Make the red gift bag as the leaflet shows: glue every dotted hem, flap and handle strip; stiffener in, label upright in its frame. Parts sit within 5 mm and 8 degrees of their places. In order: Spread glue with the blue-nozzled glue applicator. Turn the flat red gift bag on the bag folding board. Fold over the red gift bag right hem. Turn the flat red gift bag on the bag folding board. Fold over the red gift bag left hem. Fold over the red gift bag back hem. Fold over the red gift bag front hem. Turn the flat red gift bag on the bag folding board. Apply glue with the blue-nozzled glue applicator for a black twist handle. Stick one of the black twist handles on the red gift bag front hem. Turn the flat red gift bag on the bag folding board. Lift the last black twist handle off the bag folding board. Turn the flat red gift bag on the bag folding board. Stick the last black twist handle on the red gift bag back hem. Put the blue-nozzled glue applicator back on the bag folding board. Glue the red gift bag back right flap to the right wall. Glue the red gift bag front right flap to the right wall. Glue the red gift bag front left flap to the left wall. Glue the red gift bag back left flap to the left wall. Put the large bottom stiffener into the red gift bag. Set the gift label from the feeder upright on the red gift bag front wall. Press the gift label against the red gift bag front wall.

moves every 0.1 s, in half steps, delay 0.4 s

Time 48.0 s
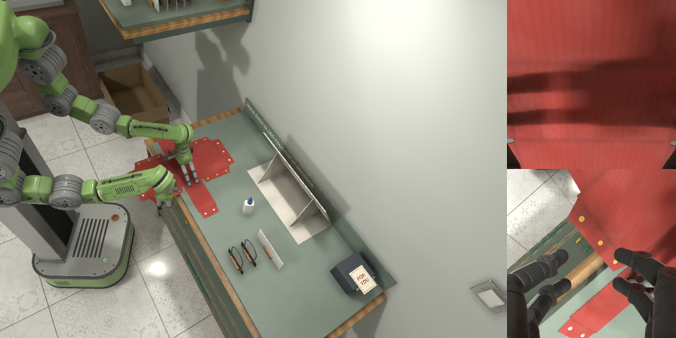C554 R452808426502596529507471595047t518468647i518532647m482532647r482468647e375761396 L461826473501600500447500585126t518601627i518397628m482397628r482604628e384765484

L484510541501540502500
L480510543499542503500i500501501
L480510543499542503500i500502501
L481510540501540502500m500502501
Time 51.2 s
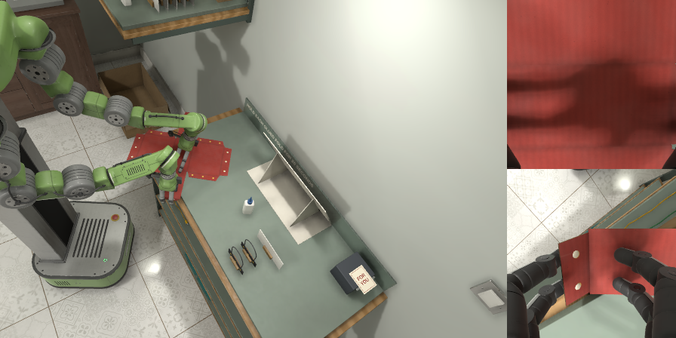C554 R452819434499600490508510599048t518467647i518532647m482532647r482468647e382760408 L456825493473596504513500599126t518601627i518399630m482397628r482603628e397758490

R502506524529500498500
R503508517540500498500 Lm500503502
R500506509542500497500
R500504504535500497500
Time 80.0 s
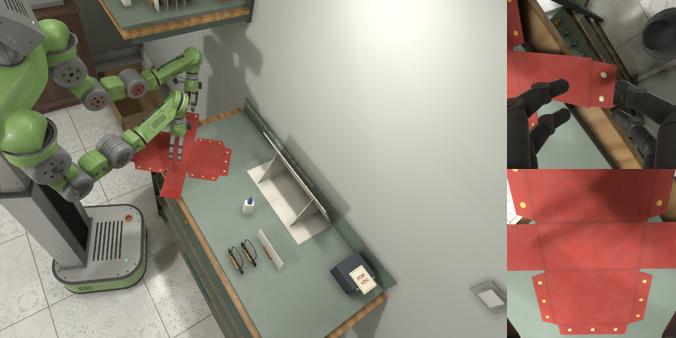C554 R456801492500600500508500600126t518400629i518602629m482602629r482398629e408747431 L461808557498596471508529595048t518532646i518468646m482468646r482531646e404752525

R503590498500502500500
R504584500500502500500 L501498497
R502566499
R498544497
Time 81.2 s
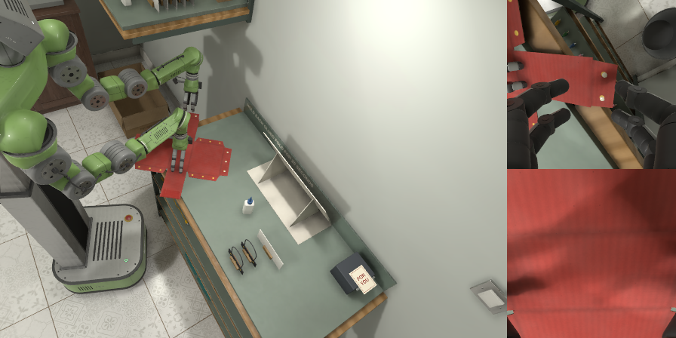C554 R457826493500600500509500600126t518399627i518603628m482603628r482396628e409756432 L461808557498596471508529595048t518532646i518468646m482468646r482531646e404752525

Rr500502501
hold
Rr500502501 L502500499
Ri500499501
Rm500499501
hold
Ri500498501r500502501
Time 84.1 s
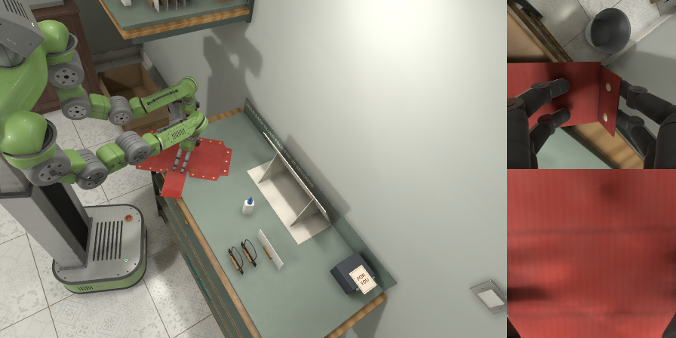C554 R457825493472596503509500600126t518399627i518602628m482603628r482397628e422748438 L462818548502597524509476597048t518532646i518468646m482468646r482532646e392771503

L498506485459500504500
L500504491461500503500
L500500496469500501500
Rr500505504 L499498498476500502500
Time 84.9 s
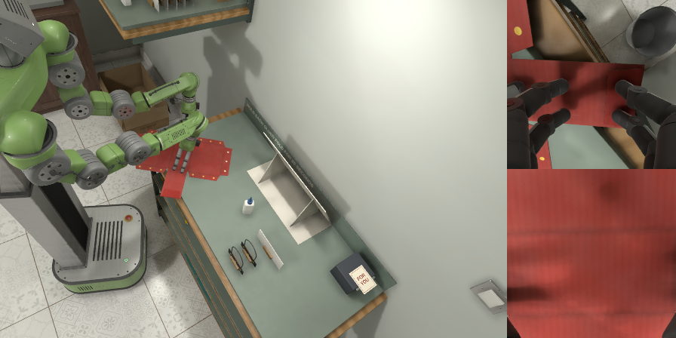C554 R457825493472596503509500600126t518399627i518602628m482602628r482397628e422748437 L461819539499599490509510599048t518532646i518468646m482468647r482532647e394766507

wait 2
L499502498
L499504498
hold
Lr500501501
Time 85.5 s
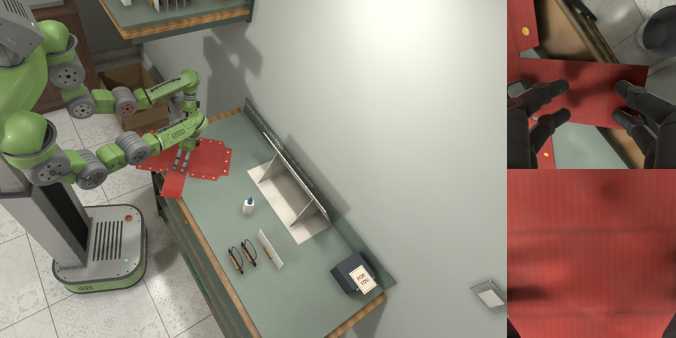C554 R457825493472596503509500600126t518399627i518602628m482602628r482398628e422748437 L461819539499599483509517598048t518532646i518468646m482468647r482532646e396764510

Lt500501501
hold
hold
hold
Lr500502500
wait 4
Lt500502500
hold
hold
hold
Lr500502501
hold
hold
Rr500504503
hold
hold
Lt500502501
Rm500497502
Rr500505504
hold
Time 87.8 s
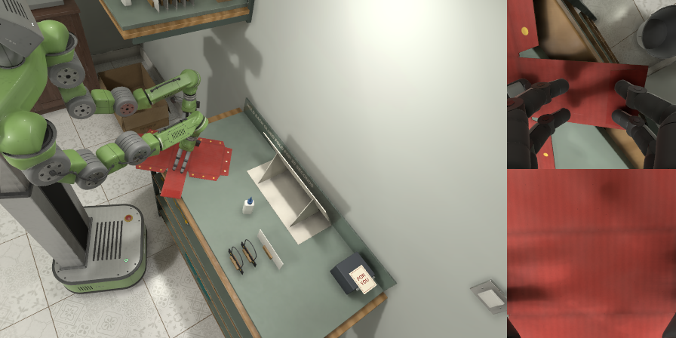C554 R457825493472596503509500600126t518399627i518602628m482602628r482397628e422748438 L461819539499599484509516598048t518532647i518468646m482468647r482532647e396764509

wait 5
Rr500506504
hold
Lr500503500
Lt500502500
Rr500505504
hold
Lr500502501
hold
hold
hold
hold
Rr500506505
hold
hold
Rr500507505
Lr500502501
Lt500503500
hold
Lt500502500
hold
Lt500500501
hold
hold
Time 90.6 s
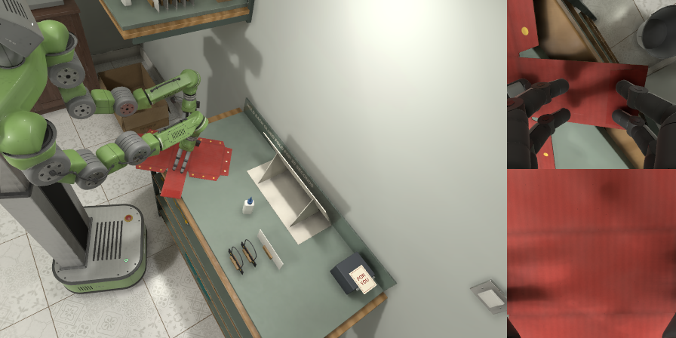C554 R457825493472596503509500600126t518399627i518602628m482602628r482398628e422748437 L461819539499599484509516598049t518533647i518468646m482468647r482532647e396764509

hold
hold
Lt500499500r500502500
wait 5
Rm500498502 Lt500499500
hold
hold
Rm500496503
Lt500498499
Rm500495504
hold
Lt500501500
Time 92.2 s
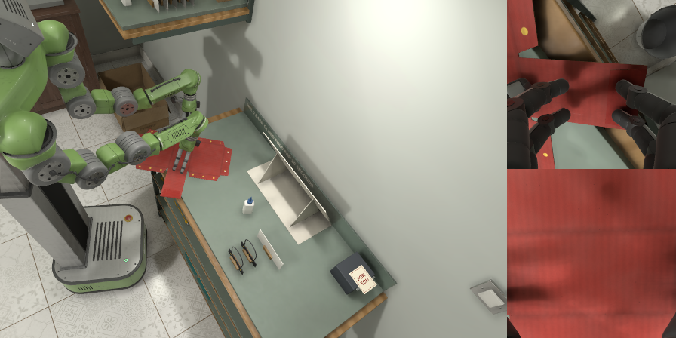C554 R457825493472596502509500600126t518399627i518602628m482603628r482398629e422748438 L461819539499599484509516598047t518532646i518468646m482468647r482532646e396764509

hold
Rm500495504 Lt500501501
Rr500505504
hold
hold
hold
Rm500495504 Lr500501501
Rm500494504
hold
Rm500495504
hold
Lt500501500
hold
Rr500507505
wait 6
Lt500501500
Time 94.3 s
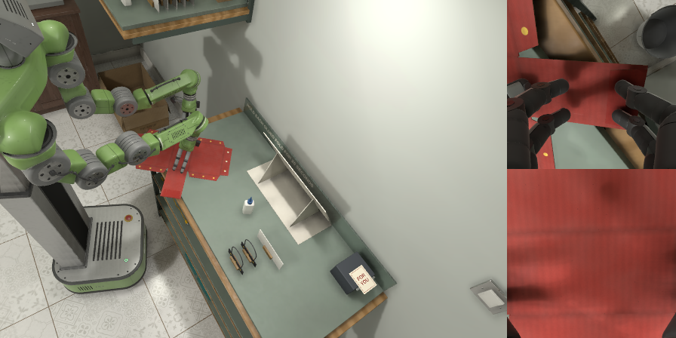C554 R457825493472596502509500600126t518399627i518602628m482603628r482398629e422748437 L461819539499599484509516598048t518532646i518468646m482468647r482532646e396764509

Lr500501500
hold
Rm500494505
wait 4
Rm500493505r500505504 Lr500500501
hold
Rm500493505
hold
Rr500506505
hold
hold
Rm500495504r500507506
hold
Rr500508506
Rm500495504
hold
Rr500508506
Lt500500501
hold
hold
Lr500501500
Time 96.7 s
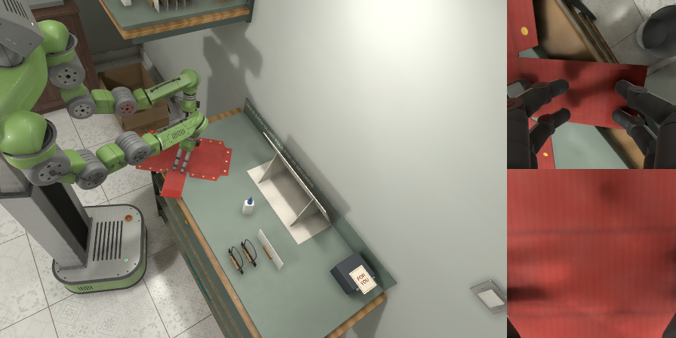C554 R457825493472596503509500600126t518399627i518602628m482602628r482398628e422748437 L461819539499599484509516598048t518532647i518468646m482468647r482532647e396764509

hold
hold
hold
hold
Lt500500499
hold
Lr500501500
hold
hold
hold
hold
hold
Lt500500501
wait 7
Rm500494505
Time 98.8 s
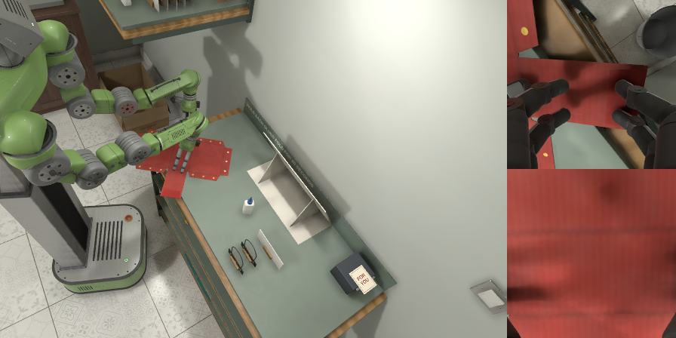C554 R457825493472596502509500600126t518399627i518602628m482603628r482398628e422748437 L461819539499599484509516598048t518532647i518468646m482468647r482532647e396764510

Lr500500501
hold
hold
hold
hold
hold
hold
Rm500493506
Lt500500499
hold
Rm500492506 Lr500501500
hold
Lt500500501
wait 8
Lt500501500
Lr500500501
Lr500500501
Lr500500501
Lr500499500
Lr500500499
Lr500501500
Lr500501500
Lr500500501
hold
hold
hold
hold
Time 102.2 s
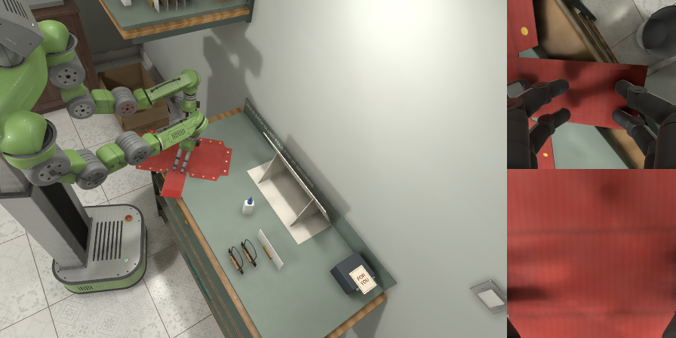C554 R457825493472596503509500600126t518399627i518602628m482602628r482398628e422748437 L461819539499599484509516598048t518532647i518468646m482468647r482532647e396764509

hold
hold
hold
hold
hold
Lt500499500
Lt500499500
hold
Lr500501500
Rr500507506 Lt500501500
hold
Rr500507506
hold
hold
Rr500509507
hold
hold
hold
Rm500494505r500509507
hold
Lt500501501
Rr500509507
hold
Rr500509507
hold
hold
Lt500501500
hold
Rm500493506 Lr500500501
hold
hold
Rm500492506
Rr500510507
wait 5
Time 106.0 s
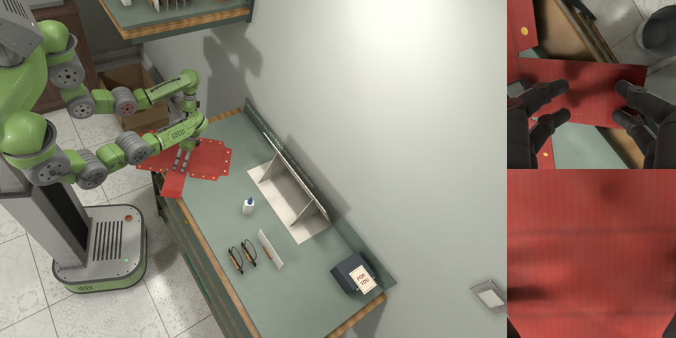C554 R457825493472596503509500600126t518399627i518602628m482602628r482398629e422748437 L461819539499599484509516598048t518532647i518468646m482468647r482532647e396764509

Rr500508506
hold
L499496498
L499488498
L499474498r500500499
R494512494500500500500 L500460500498502501500
R492516493499500487500e499506498 L504452507496504500500t500499500e515486515
R490518494498500471500e452540479 L508450518494506501500
R490518494496500463500e439560472 L513458532489508501500
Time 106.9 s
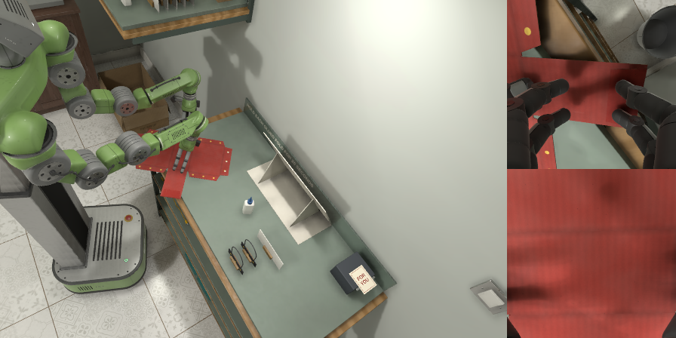C554 R457825493472596503509500600126t518399627i518602628m482602628r482398629e422748437 L461817539498599483509517598048t518533647i518468646m482468647r482532647e396763510

R492518493497498465500e445556475 L518470540485512502500e541446548
R496516493500490479500 L516492537488512502500e536456544
R501514493499482494500e491514491 L510512526491508500500e526484531
R508514489500470500500 L504516511496504500500
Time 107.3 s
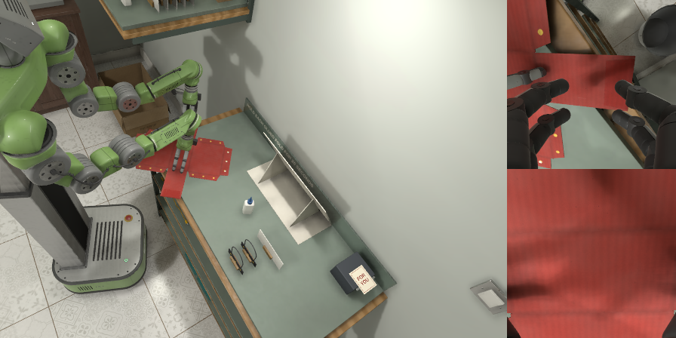C554 R457825493487599501509500600126t518399627i518602628m482602629r482398629e416751436 L462808542497598480512520597048t518532647i518468646m482468647r482532646e399760512

R512514489499462503500
R509512488499458503500i500499501r500507506 L501498497
R508514489499454503500
R504514491498452501500m500494505
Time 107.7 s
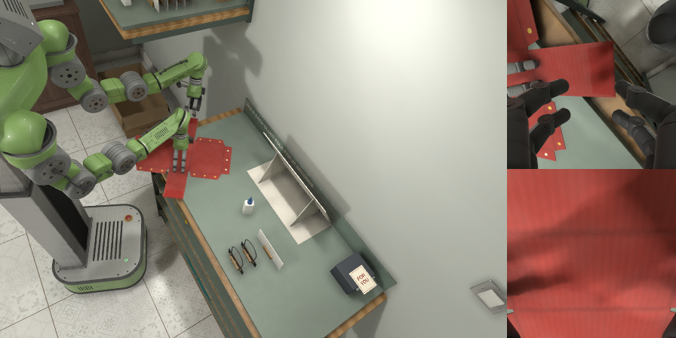C554 R458826493501600500501500600126t518399627i518603628m482602629r482398629e409758432 L465807549494596471518530594047t518532647i518468646m482468647r482532646e406752521

R501512493498452501500i500498501
R496512493499452503500
R496514493499452503500i500498501
R496514493498452501500m500495504r500508506
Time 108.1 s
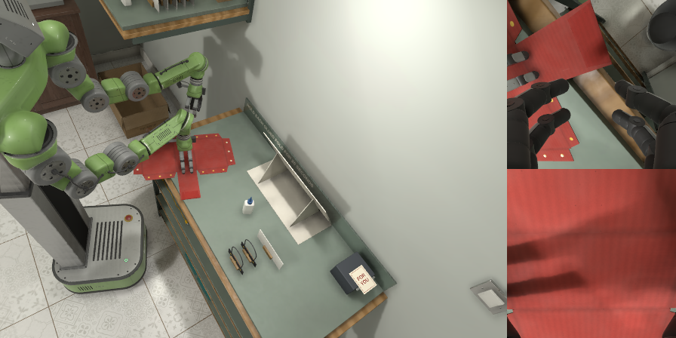C554 R461826492501600500473500596126t518399627i518603628m482602629r482398629e411758432 L465807549494596471519529594047t518532647i518468646m482468647r482532646e407752521

R495514496497452502500r500508506
R495514496497452502500
R493514495498452501500
R491514496497452499500m500496503
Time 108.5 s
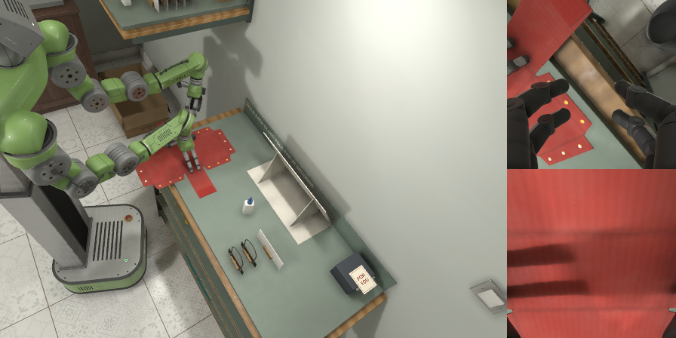C554 R462826491501600501444499583126t518399627i518602629m482601629r482397628e411759432 L465807549494596471519529594047t518532647i518468646m482468647r482532646e406752521

R487514498497452499500i500501500
R484514500496452500500i500501500
R482514501496452500500i500499501m500496503
R480514504498456501500
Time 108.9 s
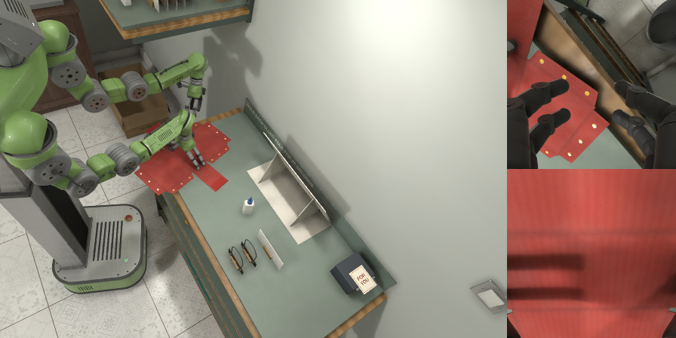C554 R462826492500600502421499561126t518399627i518602629m482601629r482397628e411760432 L465807549494596471519529594047t518532647i518468646m482468647r482532646e406752521

R474514507498460501500t500501500i500498501
R473514508497464499500i500498501m500497502
R473514508497472499500
R479514503496482500500m500498502
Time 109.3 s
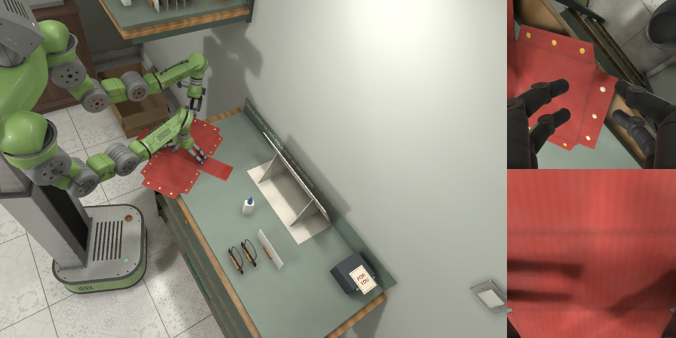C554 R460826493500600501406500533126t518399627i518603628m482601629r482398629e410760433 L465807549494596471519529594047t518532647i518468646m482468647r482532646e406752521

Rm500499501r500507505
Rt500499500m500500501
hold
R493514495500496500500m500500501r500506505 L499502498
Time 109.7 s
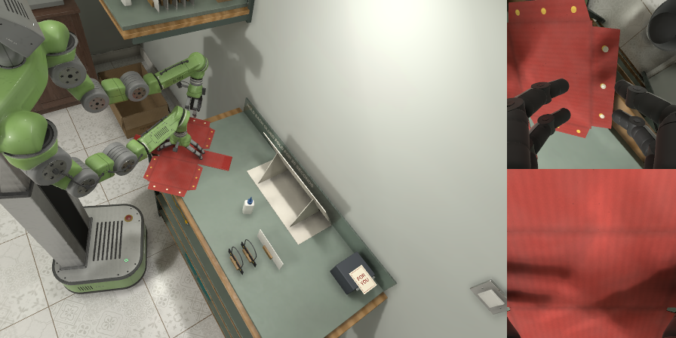C554 R456826496500600502401499514126t519400627i518602629m482600630r482398629e409761434 L465807549494596471519529594047t518532647i518468646m482468647r482532646e406752521

R492512493508496498500 L497518499500498500500
R493512492519498497500m500499501 L496536500500496500500
R493510492523498496500i500500499m500499500r500506505 L494544501500494500500
R492508490525498495500 L496544500502494499500
R494508490527498494500i500501499m500501498r500503502 L497540499
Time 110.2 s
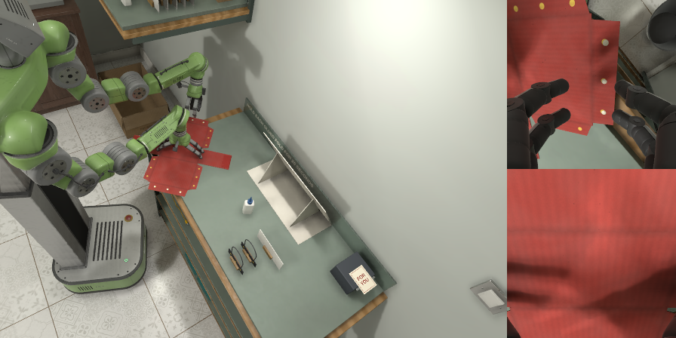C554 R455826496500600501401500512126t519399627i518602629m482602630r482398629e409761434 L465808549494596471519529594047t518532647i518468646m482468647r482532646e406752521

R495510491525498495500m500502498r500501500 L497532499
R495510491516498496500r500496497 L499520498
Rr500494496 L498512497
Ri500502499 L498504488504500500500
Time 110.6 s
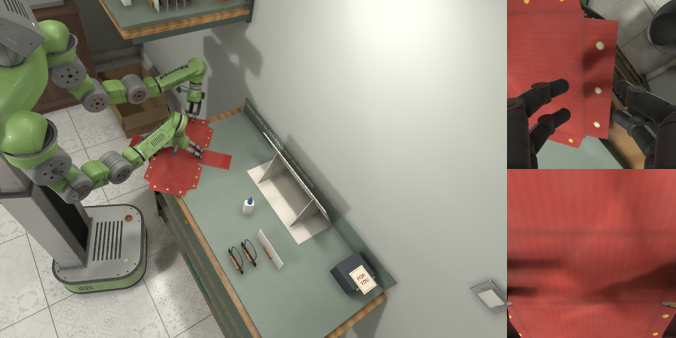C554 R455825497501598517401499512126t518398627i518601630m482600630r482402632e405767426 L465817549495596471515529594047t518532647i518468646m482468647r482532646e406757521

L495498475511500499500
R494512494t500501501 L494490469525500495500
Ri500498501 L493486472538500495500
Rt501502501 L493486472544500494500
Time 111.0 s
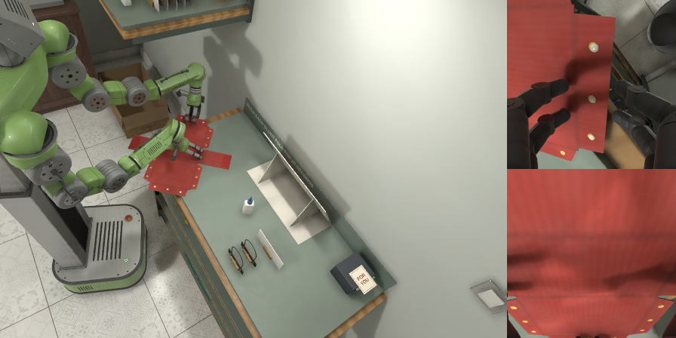C554 R455825496503596529401499512126t518398627i518602629m482602629r482399630e402770420 L465822549496596471515529595047t518532647i518468646m482468647r482532646e405759521

Ri500497502 L496486472546500493500
Ri500497502 L497486474546500493500t500497499
L497488474543500495500t500497499
L495492471528500496500
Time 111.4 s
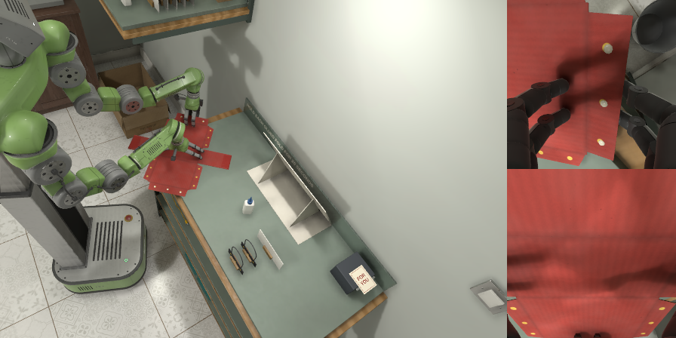C554 R455825496503596529401500511126t518398627i518605626m482602629r482397629e402771420 L464821545498599488516512598050t518534647i518468646m482468646r482533646e399765512

Ri500497502 L495498466509500500500t500498500
L495502466492500502500
L494504469479500503500
Ri500496503 L495506478466500505500
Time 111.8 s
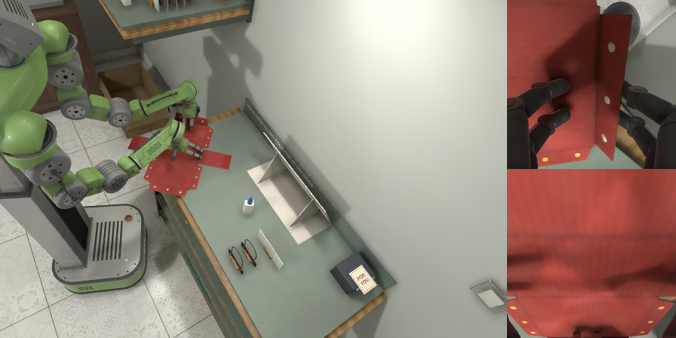C554 R455825496503596529401500511126t518399627i518604627m482602629r482397629e402771420 L463818541504598522515478596048t518532646i518468646m482468647r482532646e391773500

L497506486458500507500
L498504492462500505500
Ri500495503 L500500496468500504500
L499500498475500505500t500501500
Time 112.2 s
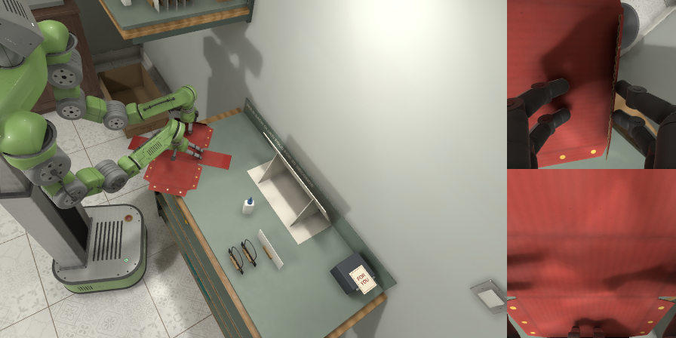C554 R455825496503596529401500511126t518399627i518604627m482602629r482397629e402771420 L462818534503598519515481597047t518532647i518468646m482468647r482533646e389773498

L499500498481500503500r500498500
L499500498489500501500r500498501
hold
hold
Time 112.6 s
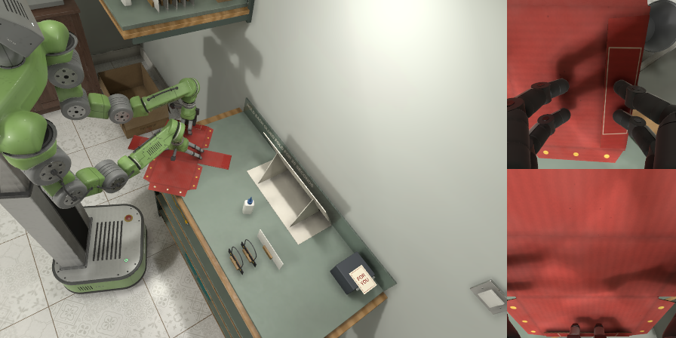C554 R455825496503596529401500511126t518399627i518603628m482602629r482397629e402771420 L462819531499600492516508598046t518531646i518468646m482468647r482533646e393768504

hold
Ri500496503
Rt501502501
Lr500499500
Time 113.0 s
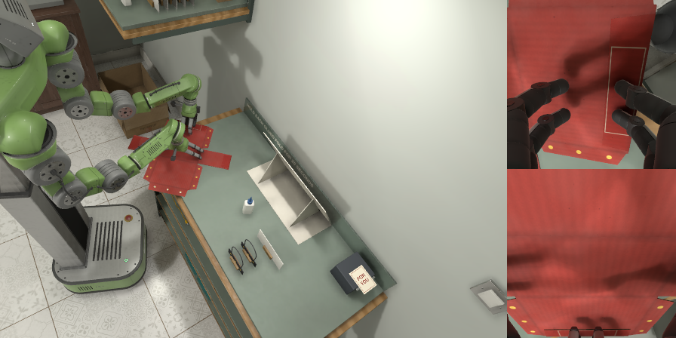C554 R455825496503596529401500511126t518399627i518603628m482602629r482397629e402770420 L462819531498599483516517597047t518532646i518468646m482468647r482532647e395766506

hold
Ri500495504
hold
Ri500494504
hold
hold
Ri500494504
hold
hold
Rt500501501i500494504 Lr500500499
hold
hold
Lr500501500
Ri500494504 Lr500501501
hold
hold
hold
Lt500501500
Rt501502501
hold
hold
hold
hold
Lt500500501
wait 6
Lt500501500
hold
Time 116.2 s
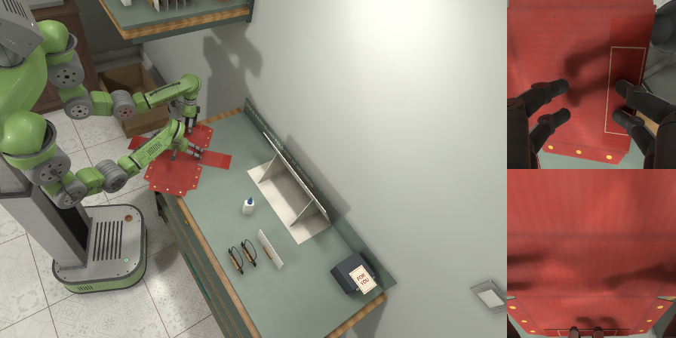C554 R455825496503596529401500511126t518399627i518602628m482602629r482397629e402770420 L462819531498599483516517597048t518532646i518468646m482468647r482532647e395766506

hold
hold
Lt500501500
hold
hold
Lr500499500
hold
hold
Lt500501499
hold
hold
Lt500499500
Lt500499501
Rt500501501
hold
hold
hold
hold
hold
hold
Rt501502502
hold
Lr500501500
hold
hold
hold
Rt501503502
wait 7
Rt500503502
hold
hold
Ri500495504
hold
hold
Rt501503502 Lr500501500
hold
Ri500493505
hold
hold
hold
hold
Ri500493505
hold
hold
Lt500500499
hold
Rt500502502
Lt500500501
Lt500500501
Ri500493505
hold
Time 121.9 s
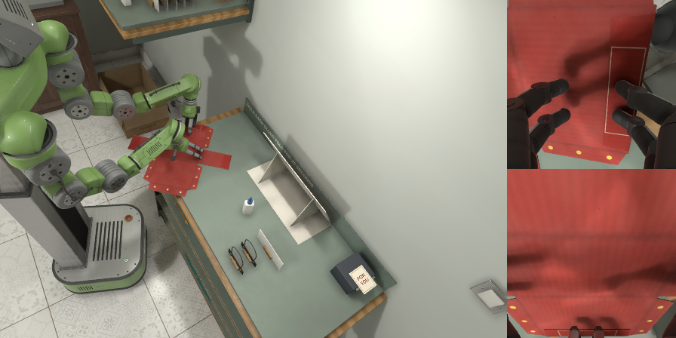C554 R455825496503596529401500511126t518399627i518603628m482602629r482397629e402770420 L462819531498599483516517597048t518532646i518468646m482468647r482532646e395766506

Rt501503502
hold
Lr500500501
hold
hold
Ri500492505
hold
hold
Ri500493505
hold
Lr500499500
hold
Ri500493505
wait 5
Lr500500499
Ri500494505
hold
hold
Lr500500501
Ri500492506
Lt500501500
hold
Ri500492506
hold
hold
hold
hold
Ri500491506
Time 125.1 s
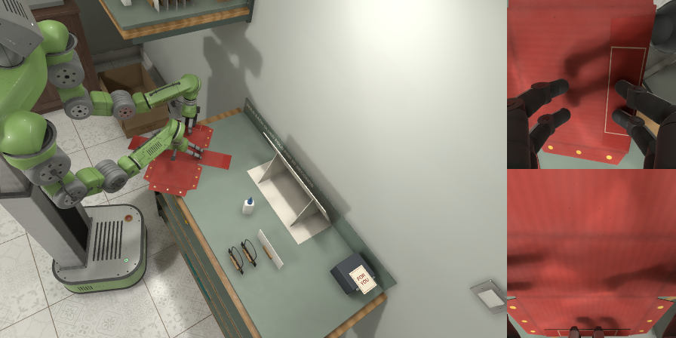C554 R455825496503596529401500511126t519399627i518602629m482602629r482397629e402770420 L462819531498599483516517597048t518532647i518468646m482468647r482532647e395766506

hold
hold
Ri500492506
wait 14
Rt500502503
hold
hold
Rt500503502
hold
hold
Rt501503502
hold
hold
hold
Rt501504502
hold
Lt501500501
hold
hold
hold
Rt500502502
Lt499500500
hold
hold
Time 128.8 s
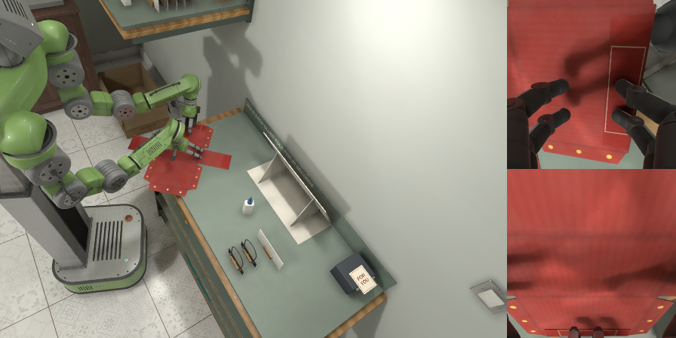C554 R455825496503596529401500511126t518399627i518603628m482602629r482397629e402770420 L462819531497599484516517597048t519532647i518468646m482468647r482532647e395766506

Lt500501499
Rt501503502
hold
hold
Ri500491507 Lt500499500
Lr500501500
hold
hold
hold
hold
hold
Ri500490507
hold
Rt500502502
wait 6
Lr500500501
hold
Rt501503503
Ri500492507
hold
Ri500492507
Rt501503502i500491507
Ri500490507 Lr500501500
hold
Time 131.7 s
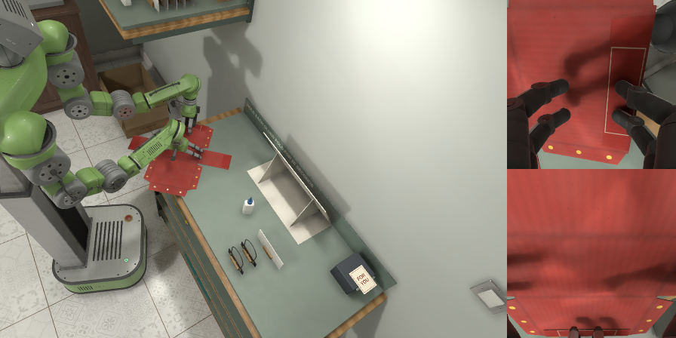C554 R455825496503596529401499511126t518398627i518602628m482602629r482397629e402770420 L462819531498599483516517597048t518532646i518468646m482468647r482532647e395766506

Rt501503502
hold
hold
hold
hold
Rt500503502
hold
hold
hold
Lr500501501
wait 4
R497504495t500507506i500491506m500493504r500507504 L499494498
R497494495t500512510i500487508m500487508r500513507 L499484498
R498476497t500512510i500486508m500487508r500512506 L502470499
R494462494499502498500t500512509i500487508m500488508r500511506 L500460496500502500500r500499499
R480458477500518496500t500512508i500488508m500488508r500512508 L496458484501518497500
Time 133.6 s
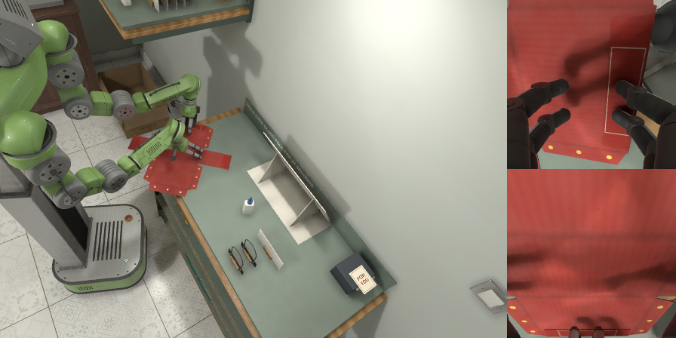C554 R455825496503596529401500511126t518399627i518602628m482602629r482397629e402770420 L462819531498599483516517597048t518532646i518468646m482468647r482532647e395766506

R465460458500536496500t500511507i500490507m500488507 L493460472503538494500
R452466438499552494500t500510507i500490507m500489507r500509507 L492462456506556490500
R449468428502564495500t500508505i500489505m500489504r500510505e463506466 L489466447506566490500e482490471
R450476422503570496500t500508502i500488503m500490502r500512503e470510471 L489470440506570490500e478480469
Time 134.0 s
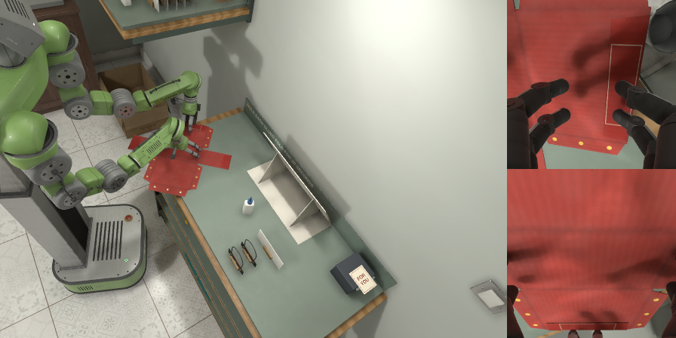C554 R455820496503596529401500512126t518411637i518589637m482588638r482412637e401770420 L462814531497599483516517597048t518532646i518468646m482468647r482533647e396763506

R454480421507570496500t500508501i500489502m500489501r500513502e473514472 L490474437507572492500e476478470
R459486418512570498500t500506500i500489501m500488500r500511500e473516467 L490480437505572493500e477484471
R464490415515570503500t500504500i500488500m500489500r500511500 L490482437506572494500e479492475
R471492415519568510500t500505500i500489500m500489500r500511500e471500456 L491484439506572494500e482496476
